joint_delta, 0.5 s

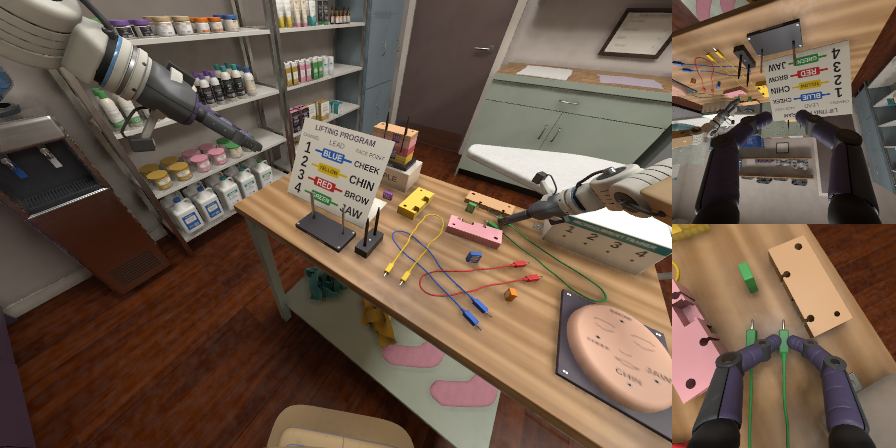R joints 99 30 -141 35 -15 42 -165, 660 -398 19, 49 29 -82, 51 -86 0, 5, tips 0 -11 145, 0 10 146. L joints 137 54 -99 110 -60 18 28, 471 216 293, 52 -49 -70, 68 73 0, 27, tips 0 22 146, 0 -21 146. Torso joints 405. Base. Camera 114 12 459, 72 11 -69, 14 -99 0

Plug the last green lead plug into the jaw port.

R727612492768377397538495t500517492i500474486 L500501500501500500501501i500500500 B500500500
